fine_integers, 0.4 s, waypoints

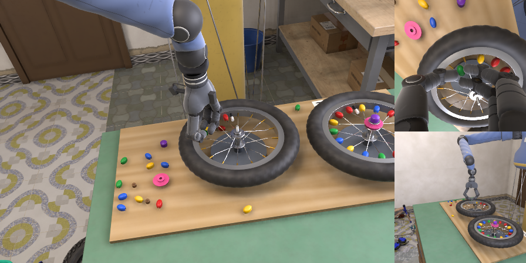R 630 -202 113, 2 3 -100, -75 66 0, 4, tips 0 -15 159, 15 15 161, -15 8 158. Camera 1359 -313 789, -74 9 -67, 22 97 -11
62969,-20214,11298,-12862,28323,258,412,0,-1501,15884,1517,1544,16129,-1517,778,15820

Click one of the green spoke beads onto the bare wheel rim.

61800,-19345,11061,-13130,28236,406,0,0,-1055,15647,1517,750,15732,-1517,752,15803
